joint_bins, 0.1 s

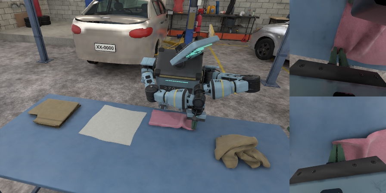R joints 119 -13 -80 67 -99 98 79, 485 145 834, 0 0 -100, 1 -100 0, 2. L joints 147 41 -110 136 99 -75 91, 360 149 835, -1 0 -100, 1 -100 0, 8. Torso joints 291. Base. Camera 1420 2 1588, -84 -17 -51, -21 98 2

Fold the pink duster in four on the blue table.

129 128 129 128 129 129 128 13 128 128 128 128 128 128 128 10 128 128 128 128
